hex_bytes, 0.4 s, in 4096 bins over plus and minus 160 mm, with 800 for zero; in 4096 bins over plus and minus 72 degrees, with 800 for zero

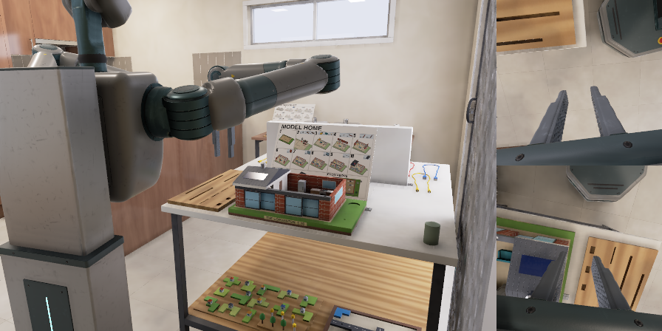R -89 273 1248, 0 100 -1, -91 1 41, 42. L -400 300 1392, 0 100 0, -40 0 -92, 39. Base. Camera 478, 0 25 97, 100 2 0

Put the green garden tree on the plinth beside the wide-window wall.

7F27F4808800800800ABB80B7F3804801804800B2F74691780A
